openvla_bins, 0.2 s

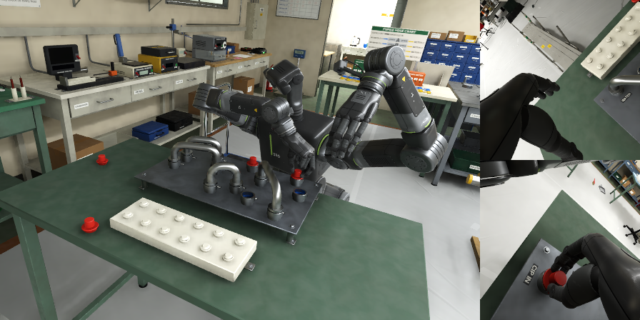R 197 39 1047, -8 90 43, 90 25 -36, 18, tips 15 26 124, 23 58 125, 5 61 126, -10 43 56, -22 42 51. L 251 -38 778, -8 90 43, 66 -27 70, 96, tips 15 12 123, 21 -106 124, 4 -106 125, -13 -107 122, -28 -104 102. Base. Camera 1411, 8 -90 -43

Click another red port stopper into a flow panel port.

128 127 128 128 128 128 55 128 125 128 128 130 128 128 130 128 128 128 128 128 128 128 128 128 128 128 128 128 255 128 128 128 128 128 128 128 128 128 128 128 128 128 128 128 128 128 128
